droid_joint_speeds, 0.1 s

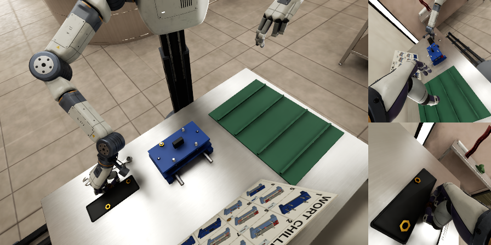R joints 58 53 -92 76 35 -67 113, 563 -460 -5, 1 0 -100, 41 -91 0, 7, tips 18 31 106, 18 61 107, 6 43 73, -10 40 65, -21 39 59. L joints 107 83 -95 129 114 -64 -25, 388 243 347, 0 0 -100, -37 93 0, 70, tips 15 -5 125, 24 -89 125, 6 -89 125, -10 -40 66, -22 -40 59. Torso joints 839. Base. Camera 898 -171 745, -57 9 -82, 29 95 -10

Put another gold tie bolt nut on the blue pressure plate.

[0.00, 0.00, 0.00, 0.00, 0.00, 0.00, 0.00, 0.97, 0.000, 0.012, 0.001, 0.001, -0.015, -0.007, 0.000, 0.000, -0.013, 0.000, 0.005, -0.013, 0.008, 0.001, -0.012, 0.00, 0.00, 0.00, 0.00, 0.00, 0.00, 0.00, 0.27, 0.000, 0.000, 0.000, 0.000, 0.000, 0.000, 0.000, 0.000, 0.000, 0.000, 0.000, 0.000, 0.000, 0.000, 0.000, 0.000, 0.000, 0.000, 0.00]
